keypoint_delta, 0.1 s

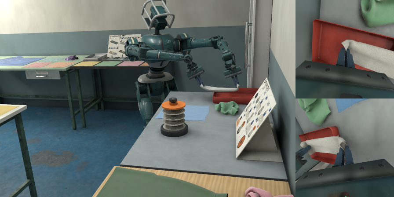R 336 604 2084, 43 88 -18, -86 46 22, 6. L 561 606 2020, 29 93 -22, -91 34 23, 4. Base. Camera 712, -2 31 95, 100 6 0

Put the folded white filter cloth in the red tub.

R521510495505494496514492493 L522514498507497493514492492 B500500500
